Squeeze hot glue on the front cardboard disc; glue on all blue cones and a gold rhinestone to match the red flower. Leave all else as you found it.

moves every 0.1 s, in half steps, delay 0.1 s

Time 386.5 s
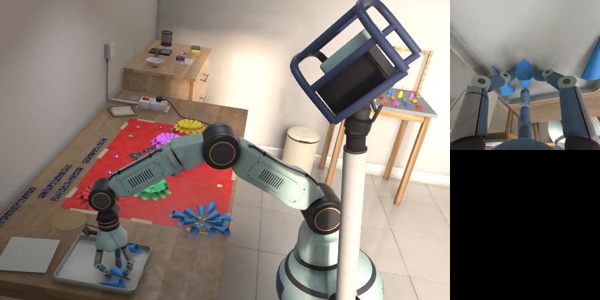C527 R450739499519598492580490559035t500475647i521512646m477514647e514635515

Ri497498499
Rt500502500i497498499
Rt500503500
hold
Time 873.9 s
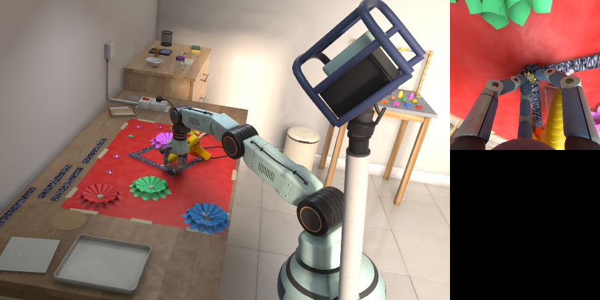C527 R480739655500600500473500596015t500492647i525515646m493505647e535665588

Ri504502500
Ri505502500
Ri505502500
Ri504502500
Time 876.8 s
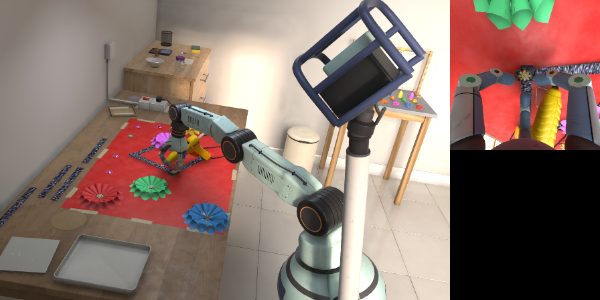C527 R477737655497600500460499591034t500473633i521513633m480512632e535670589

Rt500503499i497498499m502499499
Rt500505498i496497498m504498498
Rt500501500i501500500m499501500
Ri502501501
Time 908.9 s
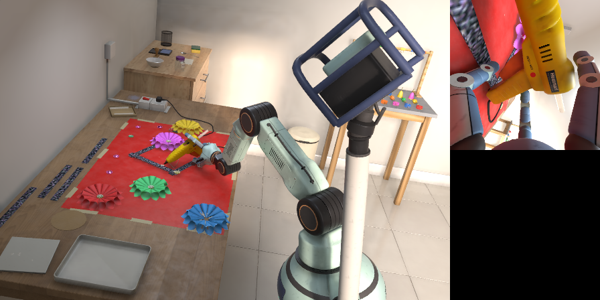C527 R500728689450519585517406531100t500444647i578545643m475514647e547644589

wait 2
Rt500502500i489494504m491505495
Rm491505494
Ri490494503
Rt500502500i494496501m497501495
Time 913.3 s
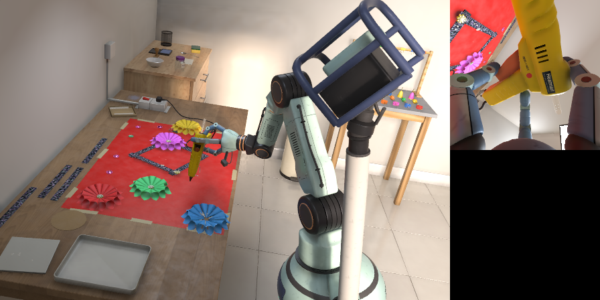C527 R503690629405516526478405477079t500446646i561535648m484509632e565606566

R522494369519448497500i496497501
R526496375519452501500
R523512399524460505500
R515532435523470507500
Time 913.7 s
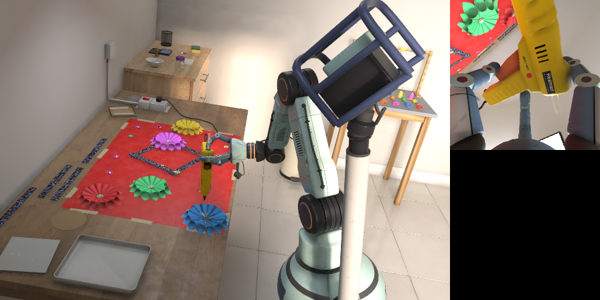C527 R508690602401515497488411457079t500446646i561535648m484509631e568604564

R508544469515482506500
R502544490
R501528498i497498501
R500508500498500499500
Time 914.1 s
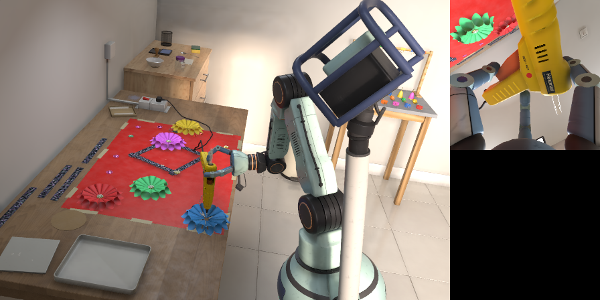C527 R509698598401513490494413450079t500446646i561535648m485509631e566610571

hold
hold
hold
hold
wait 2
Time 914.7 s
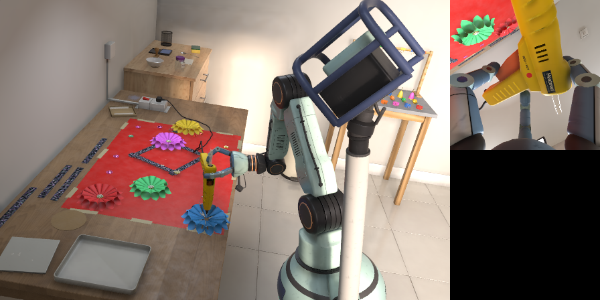C527 R509698598401513490494413451079t500446646i562535648m485509631e566609571

R499504497
R499508497501498498500
R499508497
R500508496501498498500
hold
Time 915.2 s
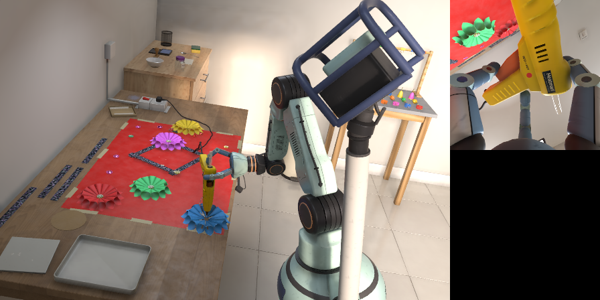C527 R508700597402514489493414450079t500446646i562535648m485509631e565610572

hold
hold
R501500503t499515499i490494502m505493496
R503502503499502502500t499519498i485491502m507491494
R503500503t499521497i483489501m509490494
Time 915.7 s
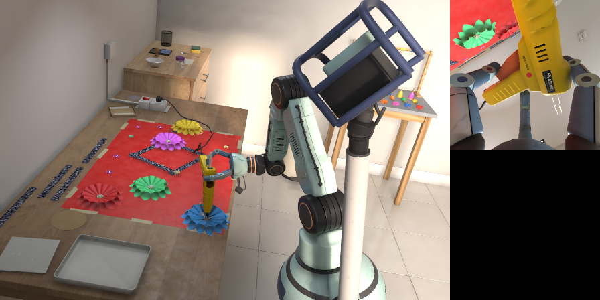C527 R509701597402514489493414450076t500448646i561534648m485508631e565611573

R503500503500500500500i482490501
Ri483490501
hold
hold
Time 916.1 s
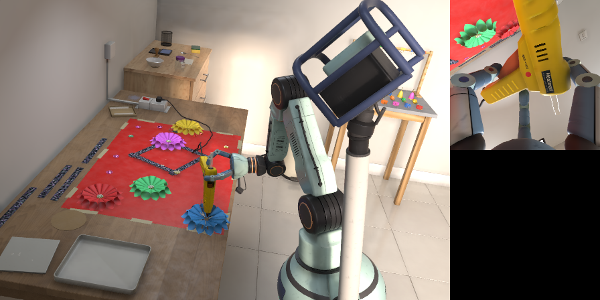C527 R509701598402514489494414450074t500450646i559534647m485507632e566611573

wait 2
R499498497t499514499i488493502m507494496
Rt499513499i491494501m506495497
R499500497t499511499i493495501m505495497
R501500498t499511499i494496501
Rt499510499i494496501m504495497
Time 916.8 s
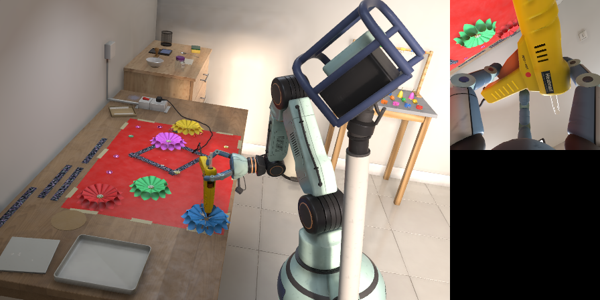C527 R509701597402514489494414450074t500449646i560534647m486507632e565611573

Rt499510499i494497501
Rt499510499m504495497
Rt499510499
Rt499514499i490495502m505494496
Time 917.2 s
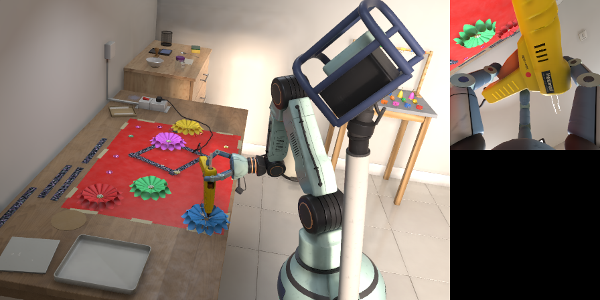C527 R509701597402514489494414450075t500448646i561534647m486508632e565611573

R499498502502502501500t499524496i475487501m512490490
R500498504504504501500t500532493i464480499m517487485
R502498505i464480499
R502498505
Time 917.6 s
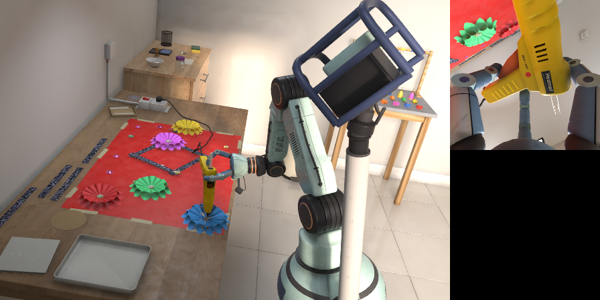C527 R509701598401513491493415448071t500450646i557533647m487507631e566611573

hold
Rt500530492i470480498m514489488
Ri472480498m512490490
hold
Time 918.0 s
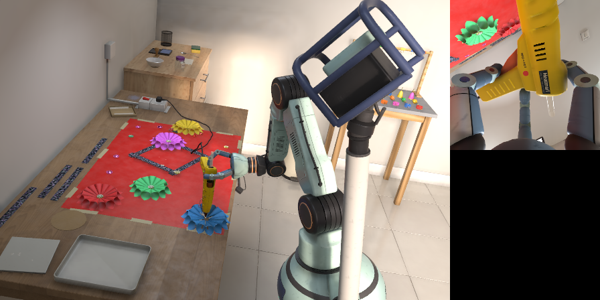C527 R509701598401513491493415448065t500451646i553532648m491505629e566611573

Rt500530492i474480498m509490492
hold
Rt499525494i479483499m507491494
R499500497t499520497i487487501m503493498
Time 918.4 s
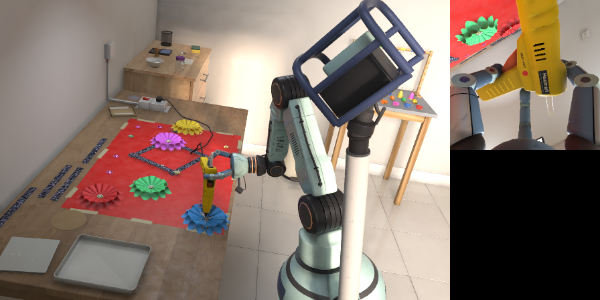C527 R509701598401513491493415448064t500452646i553532648m491505629e566611573

R500500494t499516498i493490501m500494500
R499500493t499514498i496492501m499495500
R499498493t499514498i497494501m498495499
Rt499514498i497496501
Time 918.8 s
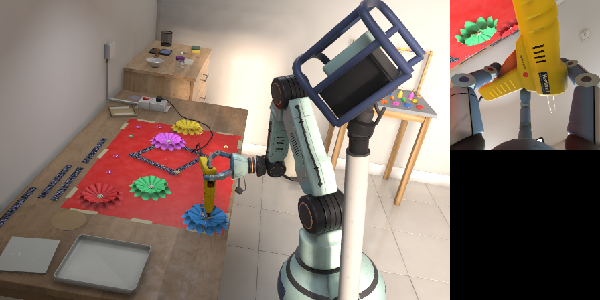C527 R509701597401513491493415448071t500448647i558532647m489507632e565611572

Rt499513499
Rt499512499i496497501m501495498
Rt499511499m501495498
Rt499511499i495497501
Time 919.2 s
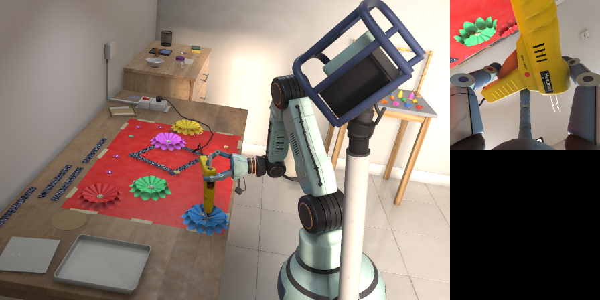C527 R509700597401513491493415448074t500448647i561533647m488508632e565610572

Ri495498501
R502500501t499516498i491495501m503494496
R503500508502502501500t500526495i475486501m510489490
R506498513501504503500t500535491i462478498m516486484
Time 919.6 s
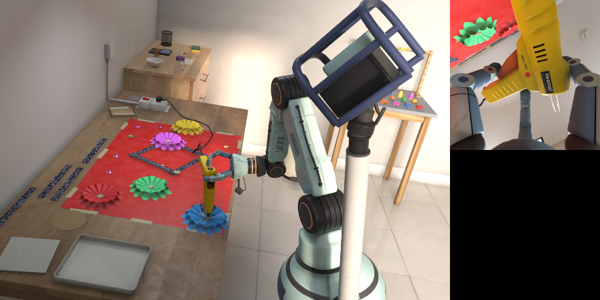C527 R509701598401513492493415448073t500449646i560533647m488507631e566611573

R505498515
R504498512m516486485
Rm515487486
Rm513488488
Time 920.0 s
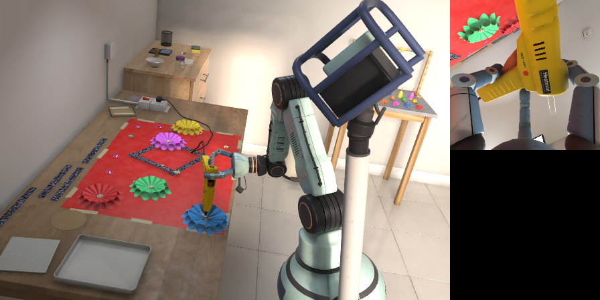C527 R510700600401512493493415448064t500452646i554531648m491505629e566611574

R500500500t500532491i470479497m511489490
Rm510490492
hold
hold
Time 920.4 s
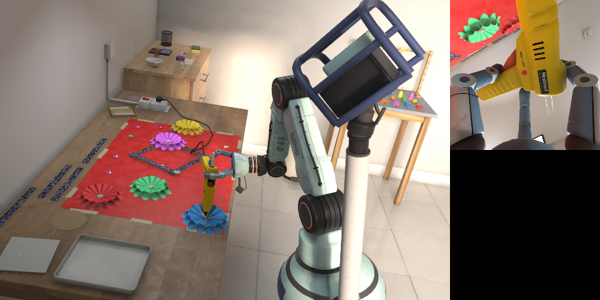C527 R510700600401512493493415448063t500452646i553531648m492504629e566611574

Ri473479497m509490492
hold
hold
R499498493t499524495i483484500m504492497
R498498488t499519497i491488501m501494500
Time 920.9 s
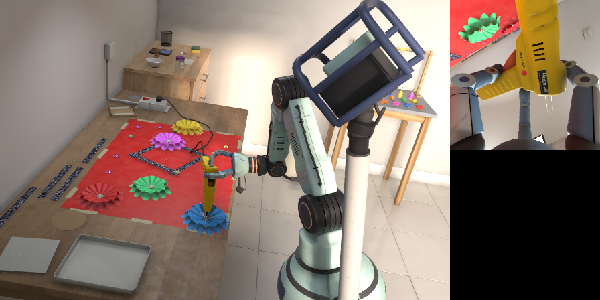C527 R510700600401512493493415448063t500452646i553531648m492504629e566611573

R499500487t499515498i495491501m499496501
R498500488t499514498i497493501m499496500
Rt499514498i497495501
Rt499514499i496496501m500494497
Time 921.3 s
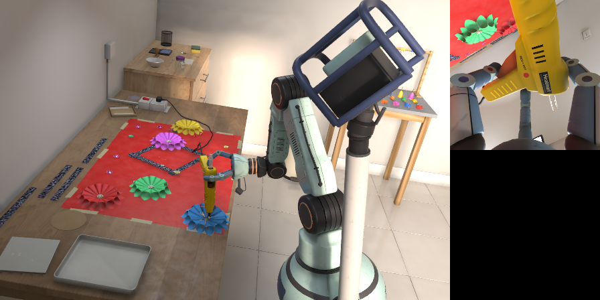C527 R509700597401512493493415448072t500448647i559531647m489507632e566611573

Rt499513499i496497501m500495497
Rt499512499i496498501
Rt499511499
Rt499511499m500495498
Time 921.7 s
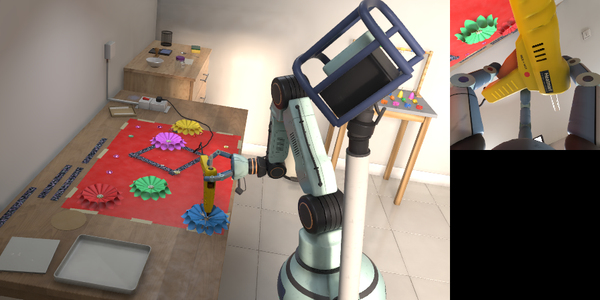C527 R509700597401512493493415448074t500448647i561532647m488508632e566611573

Rt499511499i495498501
Rt499511499
Rt499511499i496498501
Rt499516498i491495501m503493496
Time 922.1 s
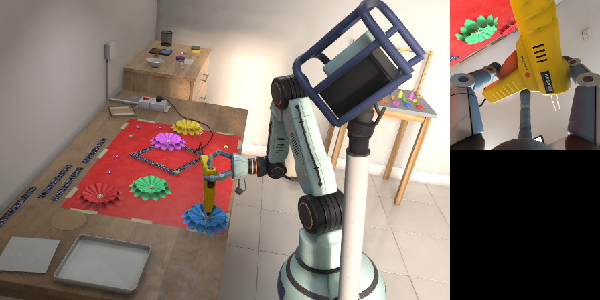C527 R509700597401512493493415448075t500448647i561533647m487508632e566611573

R504498506498502499500t500526495i476486501m510489490
R506498513496502500500t500535491i462478498m516485484
R505498515t500534491i462478498
R504500512i464479498m517486485
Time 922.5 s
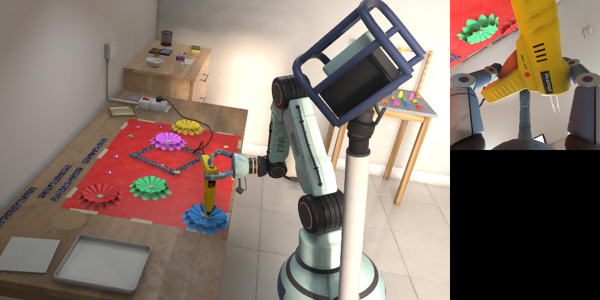C527 R510700600401512494493414449068t500451646i556532648m488506630e566611573

Rm516488486
Ri469479497m514489488
R500498500
Rt500532491i471479497m510490491
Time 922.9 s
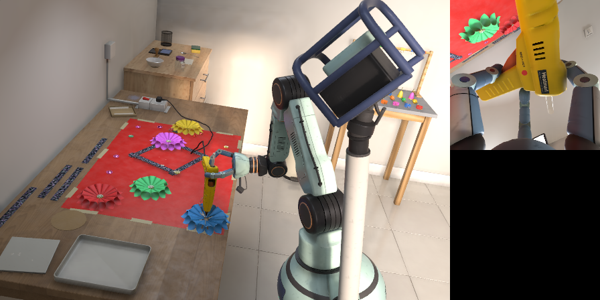C527 R510700600401512494493414449062t500452646i552531648m492504628e566611574

hold
Ri473479497m509490492
hold
hold
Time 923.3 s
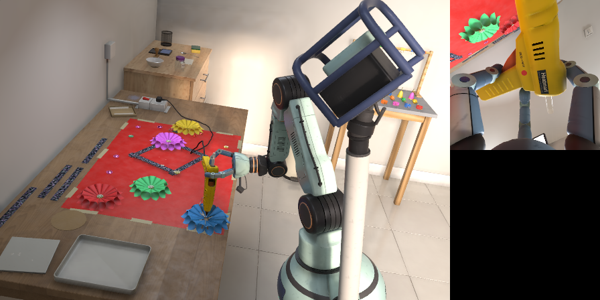C527 R510700600401512494493414449062t500452646i552530648m492504628e566611574

R499500493t499523495i483485500m504492497
R499500487t499518497i491489501m500494500
R499500487t499515498i495491501m498495501
R498498488t499514498i498493501m498496500
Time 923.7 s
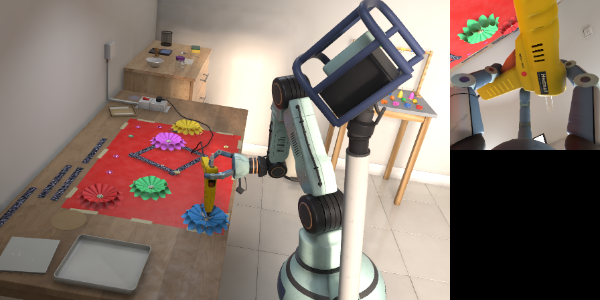C527 R510700598401512494493414449067t500449647i555531648m490505631e566611573

Rt499514498i498495501m499496499
Rt499514498i497496501
Rt499513499i496497501
Rt499512499i495498501m501495497
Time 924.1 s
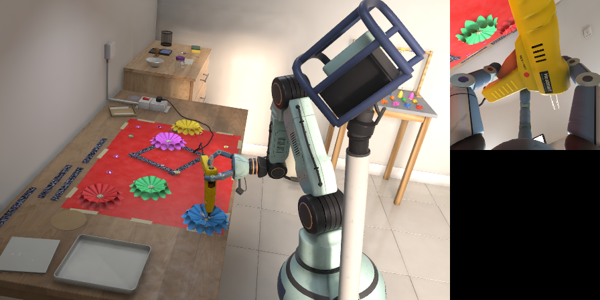C527 R510700598401512494493414449073t500448646i560532647m488507632e566611573

R500500500t499511499i495498501
Rt499511499
Ri496498501m501495498
R500496500t499510499
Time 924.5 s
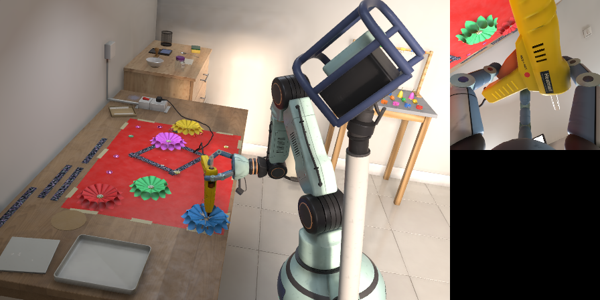C527 R510700598401512494493414449074t500448646i560533647m488507632e566611573

R500476500
R498460510494504498500m501495498
R490480556484522491500i496498501
R480510610472542489500
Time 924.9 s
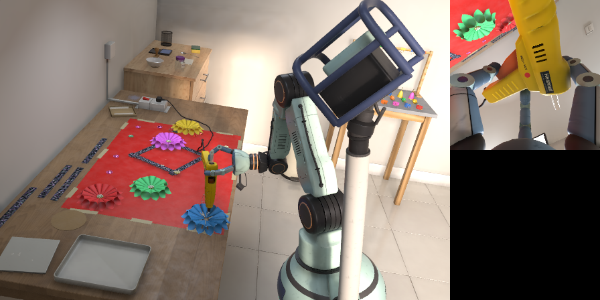C527 R509695603401514500487412455075t500447646i561533647m487508632e567607568

R473518642473552493500
R476508652477558497500
R481498650481560505500
R485494647481562510500
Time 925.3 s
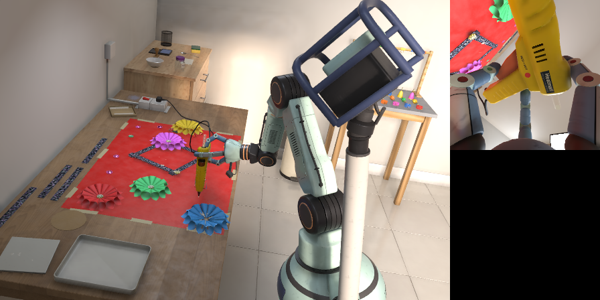C527 R504698636408518536473406480076t500447646i561533647m487508632e564610571

R481494639478564517500
R481496628475566525500
R489510640468570532500
R500530646464570537500i495499501
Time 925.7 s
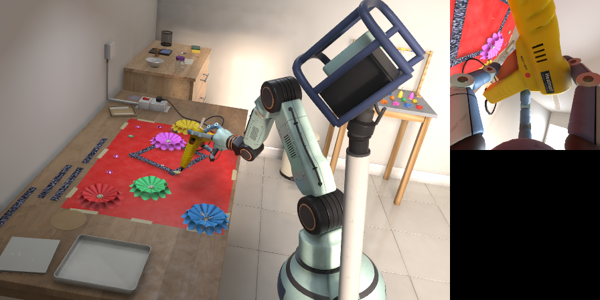C527 R502698667432515572487401509076t500447646i561533647m487508632e556617574

R493570631464558537500
R481604596468542531500
R485608554480524518500
R496588516493510508500
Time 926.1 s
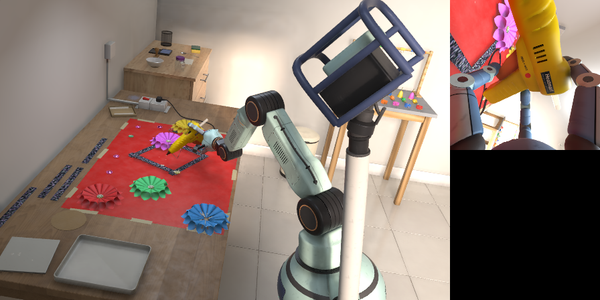C527 R500717690454521587514406530076t500447646i561534647m487509632e548635585

R503556499
R501534498500500500500
R500518500
R500512500
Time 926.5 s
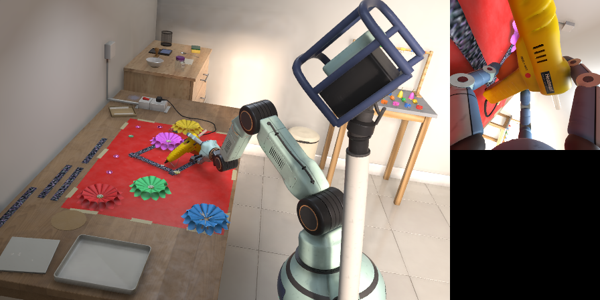C527 R501726690455520587515406530076t500447646i561534647m486509632e546642587

hold
Rm503493497
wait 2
Rt500492500i503501500m498501500
Rt500491499i506504498m497501500
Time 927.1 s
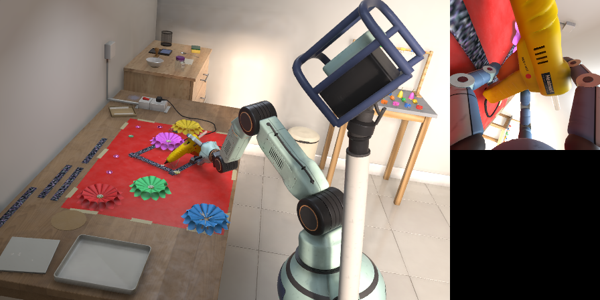C527 R501726690455520587515406530078t500445646i560535647m486509632e546642588

Rt500491499i506503498m495502503
Rt500495500i506504498m495502503
Rt500501501i504502499m496502503
Rt500504501m499501502
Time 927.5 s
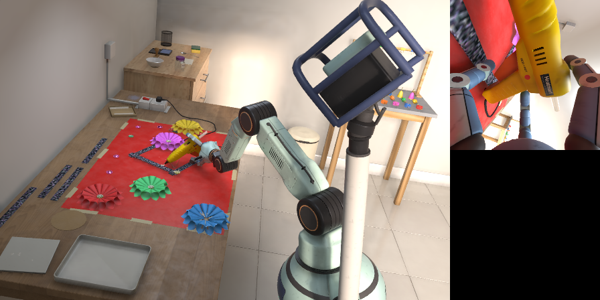C527 R501726690455521587515406530092t500437646i567539645m481511635e546642588

Ri503501499m501500501
Rt500503500i503501499m502499501
Rm502499501
Ri502501500
Ri501501500m500500501
Ri501501500m499500501
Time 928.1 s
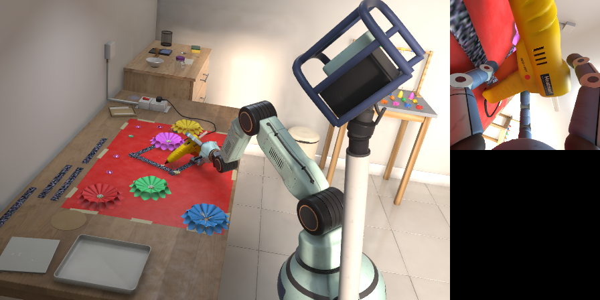C527 R501726690455521587515406530091t500442646i571541645m482511637e546642588

R501500498i502501499m499500501
R505500493m499500501
R509500484m499501501
R517498468i501501500m499501501
R525494454m499501501
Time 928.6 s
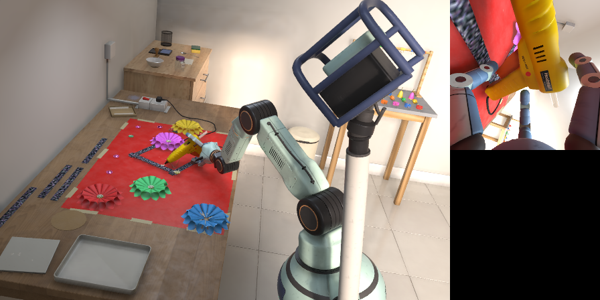C527 R503726686455521587515406530094t500442646i573542644m481511638e546640586

R529486443m499500501
R531482439i501501500m499500501
R520486461m499500501
R507494488i502501499m499501501
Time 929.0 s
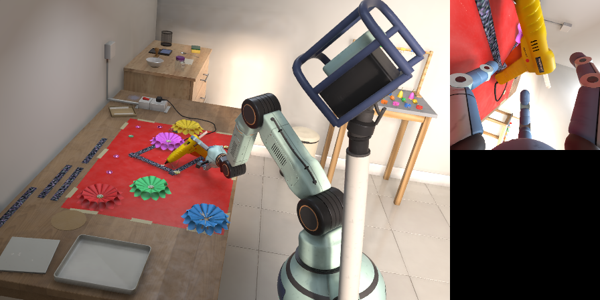C527 R508723674455520587515406530095t500442646i574543644m479511640e547632582

Ri502501499m499501501
Rm499501501
R494498498t500507500i489493503m497502492
R463488485503494499500t500513500i483490503m497502492
